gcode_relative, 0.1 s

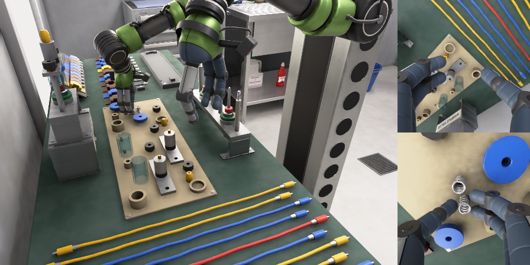R 509 -200 23, -1 0 -100, 43 90 0, 15, tips 0 -16 146, 12 16 147, -12 16 147. L 437 290 244, 0 0 -100, 78 63 0, 44, tips 0 31 146, 12 -31 147, -12 -30 147. Base. Camera 605 718 478, -30 -79 -53, -93 36 -2

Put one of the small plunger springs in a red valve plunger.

T1 G91 G1 X0.0 Y-0.3 Z-0.3 A0.0 B0.0 C0.0 S5.6
T1 M100 (thumb) 0.0 3.0 0.1
T1 M100 (index) 0.0 -2.8 0.1
T1 M100 (middle) 0.0 -1.8 -0.1
T2 G91 G1 X0.0 Y0.0 Z0.0 A0.0 B0.0 C0.0 S44.1
